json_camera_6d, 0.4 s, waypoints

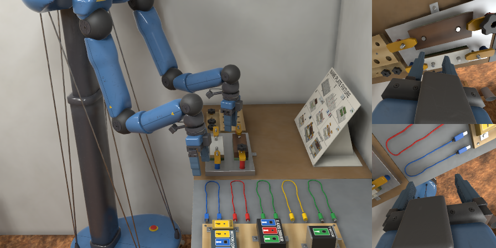R 52 141 1593, 15 92 36, -32 39 -86, 94. L 183 7 1892, 4 90 43, -46 40 -79, 44. Base. Camera 964, -3 -90 -44
{"right": {"position": [0.052, 0.141, 1.593], "rotation": [0.937, -0.016, -0.350, -0.316, 0.394, -0.863], "gripper": 0.094}, "left": {"position": [0.183, 0.007, 1.892], "rotation": [0.885, 0.171, -0.434, -0.465, 0.402, -0.789], "gripper": 0.044}, "base": [0.000, 0.000, 0.000]}

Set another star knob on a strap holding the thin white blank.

{"right": {"position": [0.052, 0.141, 1.592], "rotation": [0.937, -0.016, -0.350, -0.316, 0.393, -0.864], "gripper": 0.094}, "left": {"position": [0.147, -0.032, 2.032], "rotation": [0.952, 0.101, -0.288, -0.303, 0.429, -0.851], "gripper": 0.044}, "base": [0.000, 0.000, 0.000]}
